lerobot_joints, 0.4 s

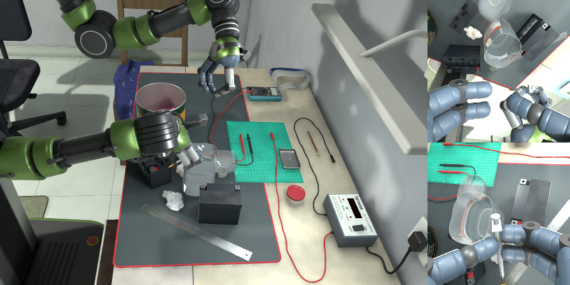R joints -7 3 103 53 -86 74, 552 -44 212, 43 29 -85, 32 -93 -16, 0, tips 0 -9 127, 12 9 130, -12 8 130. L joints -2 25 93 50 -96 146, 587 74 311, -22 -30 -93, 53 -83 14, 14, tips 0 16 129, 12 -15 130, -12 -15 130. Torso joints 724. Base. Camera 555 -709 862, 5 74 -67, 100 0 7
{"right_j1.pos": -7.2, "right_j2.pos": 2.5, "right_j3.pos": 102.8, "right_j4.pos": 53.4, "right_j5.pos": -85.8, "right_j6.pos": 74.5, "right_grip.pos": 0, "right_thumb_x.pos": 0.0, "right_thumb_y.pos": -8.5, "right_thumb_z.pos": 127.1, "right_index_x.pos": 11.5, "right_index_y.pos": 8.6, "right_index_z.pos": 130.3, "right_middle_x.pos": -11.5, "right_middle_y.pos": 8.3, "right_middle_z.pos": 130.2, "left_j1.pos": -2.0, "left_j2.pos": 24.6, "left_j3.pos": 92.7, "left_j4.pos": 49.7, "left_j5.pos": -96.1, "left_j6.pos": 146.1, "left_grip.pos": 11, "left_thumb_x.pos": 0.0, "left_thumb_y.pos": 16.3, "left_thumb_z.pos": 129.3, "left_index_x.pos": 11.5, "left_index_y.pos": -14.9, "left_index_z.pos": 130.2, "left_middle_x.pos": -11.5, "left_middle_y.pos": -14.9, "left_middle_z.pos": 130.2, "t1.pos": 724.0, "forward.pos": 0.0, "left.pos": 0.0, "turn_left.pos": 0.0}

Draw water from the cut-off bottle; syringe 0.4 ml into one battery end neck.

{"right_j1.pos": -8.5, "right_j2.pos": 3.7, "right_j3.pos": 100.0, "right_j4.pos": 61.5, "right_j5.pos": -86.2, "right_j6.pos": 54.4, "right_grip.pos": 0, "right_thumb_x.pos": 0.0, "right_thumb_y.pos": 2.1, "right_thumb_z.pos": 120.7, "right_index_x.pos": 11.5, "right_index_y.pos": -0.6, "right_index_z.pos": 124.4, "right_middle_x.pos": -11.5, "right_middle_y.pos": -0.8, "right_middle_z.pos": 125.2, "left_j1.pos": -2.0, "left_j2.pos": 24.6, "left_j3.pos": 92.7, "left_j4.pos": 49.7, "left_j5.pos": -96.1, "left_j6.pos": 146.1, "left_grip.pos": 11, "left_thumb_x.pos": 0.0, "left_thumb_y.pos": 16.6, "left_thumb_z.pos": 129.4, "left_index_x.pos": 11.5, "left_index_y.pos": -15.1, "left_index_z.pos": 130.3, "left_middle_x.pos": -11.5, "left_middle_y.pos": -15.1, "left_middle_z.pos": 130.3, "t1.pos": 724.0, "forward.pos": 0.1, "left.pos": 0.0, "turn_left.pos": 0.0}
